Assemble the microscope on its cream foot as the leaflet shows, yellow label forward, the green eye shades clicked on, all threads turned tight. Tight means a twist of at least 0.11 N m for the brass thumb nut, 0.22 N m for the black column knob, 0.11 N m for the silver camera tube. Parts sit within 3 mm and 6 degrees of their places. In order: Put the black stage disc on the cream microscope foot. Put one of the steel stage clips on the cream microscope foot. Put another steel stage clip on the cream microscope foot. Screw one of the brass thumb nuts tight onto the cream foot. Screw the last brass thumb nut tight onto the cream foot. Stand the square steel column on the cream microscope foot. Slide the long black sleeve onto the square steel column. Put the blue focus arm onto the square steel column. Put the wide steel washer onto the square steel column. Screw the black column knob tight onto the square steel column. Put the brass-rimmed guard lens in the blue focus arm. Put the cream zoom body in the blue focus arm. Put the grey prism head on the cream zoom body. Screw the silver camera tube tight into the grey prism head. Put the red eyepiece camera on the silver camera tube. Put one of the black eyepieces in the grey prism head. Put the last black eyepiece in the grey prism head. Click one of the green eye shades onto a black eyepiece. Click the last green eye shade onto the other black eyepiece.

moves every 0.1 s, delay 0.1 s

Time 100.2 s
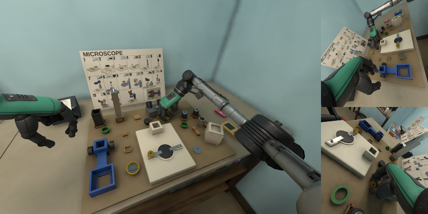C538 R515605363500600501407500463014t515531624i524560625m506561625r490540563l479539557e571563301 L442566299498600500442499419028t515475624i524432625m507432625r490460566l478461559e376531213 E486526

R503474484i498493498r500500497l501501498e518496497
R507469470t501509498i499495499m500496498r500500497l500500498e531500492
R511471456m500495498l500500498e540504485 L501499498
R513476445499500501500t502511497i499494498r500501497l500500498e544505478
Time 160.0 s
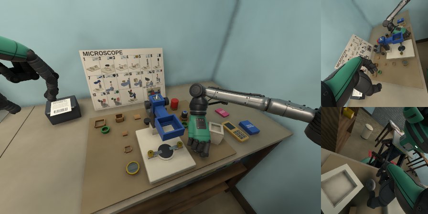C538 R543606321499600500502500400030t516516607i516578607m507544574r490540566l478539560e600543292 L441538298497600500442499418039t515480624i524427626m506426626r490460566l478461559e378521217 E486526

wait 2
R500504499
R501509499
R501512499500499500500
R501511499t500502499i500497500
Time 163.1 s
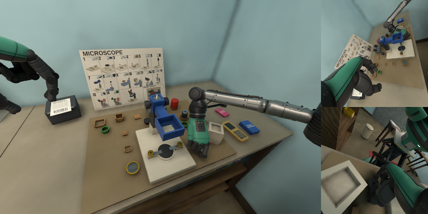C538 R543609321499600500503500400018t517524607i517569607m507545563r490542557l479541551e599543292 L442538298498600500442499418039t515480624i524427626m506426626r490460566l478461559e378520217 E486526

R498459500500519500500
R495449502500526500500
R492444503500530500500e510484492
R487443505500532500500e506481494
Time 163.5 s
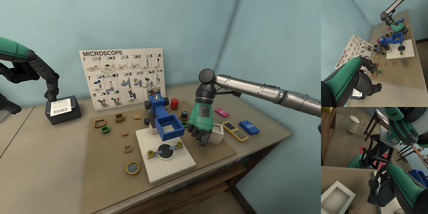C538 R541590322500600501472500404018t517524607i517569607m507545563r490542556l478542551e603539289 L441538298497600500442499418039t515480624i524427626m506426626r490460566l478461559e378520217 E486526

R482445507500532500500
R475448510500532500500
R470453512499532500500
R463458516500532500500
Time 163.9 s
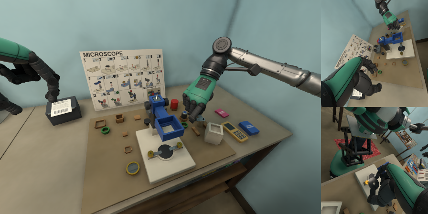C537 R533568326500600500432501427018t517524607i517569607m507545563r490542556l478542551e604533288 L441538298497600500442499418039t515480624i524427626m506426626r490460566l478461559e378520217 E486526

R458465518501532500500e484483510
R453474520501532500500
R451482521501532501500
R455496519501529501500
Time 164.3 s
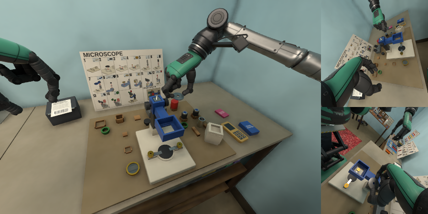C537 R515554334501600499406501465018t517524607i517569607m507545563r490542556l478542551e598526292 L441539298497600500442499418039t515480624i524427626m506426626r490460566l478461559e378520217 E486526

R462506516501525500500
R475513511501516500500e489498506
R488514505501508500500e496499502
R497511501501503500500
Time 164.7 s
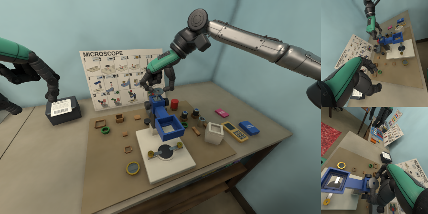C538 R501556340500600499400500495018t517524607i517569607m507545563r490542556l478542551e591523296 L441538298497600500442499418039t515480624i524427626m506426626r490460566l478461559e378520217 E486526

hold
R500500499501500501500
R500500499
hold
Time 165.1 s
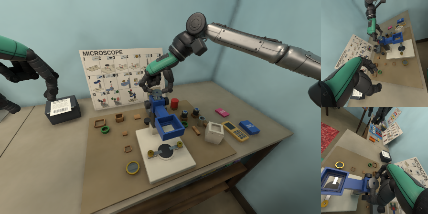C538 R500557340500600500400500497018t517524607i517569607m507545563r490542556l478542551e591523296 L441538298497600500442499418039t515480624i524427626m506426626r490460566l478461559e378520217 E486526

hold
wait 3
R501499498
hold
hold
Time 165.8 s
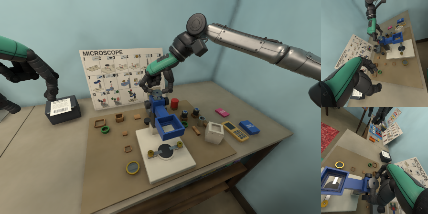C538 R500557340500600500400500497018t517524607i517569607m507545563r490542556l478542551e591523295 L441538298497600500442499418039t515480624i524427626m506426626r490460566l478461559e378520217 E486526

hold
R500500499498500499500
R501501499494500499500
R501502500492501500500
R501503500493501500500
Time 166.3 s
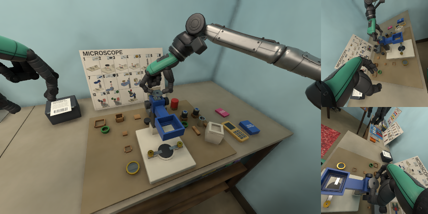C538 R501558340501600494400500497018t517524607i517569607m507545563r490542556l478542551e590523296 L441538298497600500442499418039t515480624i524427626m506426626r490460566l478461559e378520217 E486526

R500504499495500500500
R500505499
R500506499
R501506499
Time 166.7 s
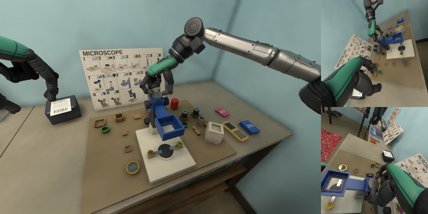C538 R501560340500599488400500497018t517524607i517569608m507545563r490542556l478542551e589525297 L441538298497600500442499418039t515480624i524427626m506426626r490460566l478461559e378520217 E486526

R501505499
R500505499
R500504498
hold
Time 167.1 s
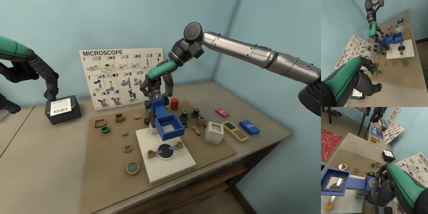C538 R500562340500599488400500497018t517524607i517569607m507545563r490542556l478542551e589526297 L441538298497600500442499418039t515480624i524427626m506426626r490460566l478461559e378520217 E486526

R501499499
hold
hold
hold
hold
